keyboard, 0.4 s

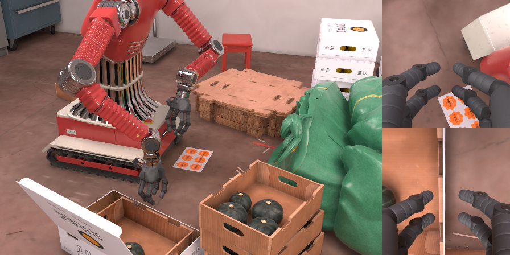R -139 973 1354, 0 100 0, 56 0 83, 34, tips 18 -25 146, 18 25 146, -18 25 146, -18 -25 146. L -67 880 1713, -21 94 -29, -73 5 69, 16, tips 18 16 146, 18 -16 147, -18 -16 146, -18 16 147. Camera 1132, 0 45 89, 100 0 0

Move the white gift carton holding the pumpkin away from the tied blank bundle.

R> a10 r67 w38 L> x1
